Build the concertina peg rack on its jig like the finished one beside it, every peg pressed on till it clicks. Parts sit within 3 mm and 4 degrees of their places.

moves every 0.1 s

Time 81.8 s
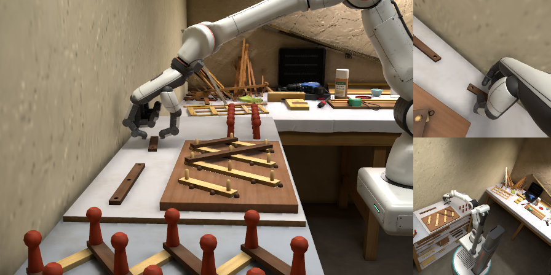C514 R465582562500600500400500494015t525541654i525592657m509562605r486557593l469555585e596486559

R500504500
R500508500499499500500
R501510500
R501508500
hold
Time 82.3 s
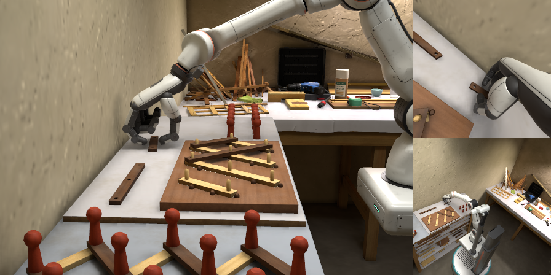C514 R465587562501600500400501493015t525541654i525592657m509562605r486557593l469555585e594487559

R501501500
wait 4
Rt500505500i500495500
R501500500
Ri500495500
R501501500t500502500i501495500
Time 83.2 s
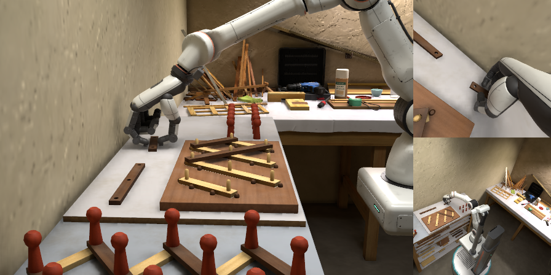C514 R465587562500600500400500493008t525545654i525588657m509562605r486557593l469555585e594487559

Rt500502500i501495500
Ri501495500
R501500501t500503500i500498500
R501501501t500502499i500496498m500500499r500500499l501500499
Rt500506497i501493496m500500496r500500496l501501496
R501500500t501510495i502489494m500499495
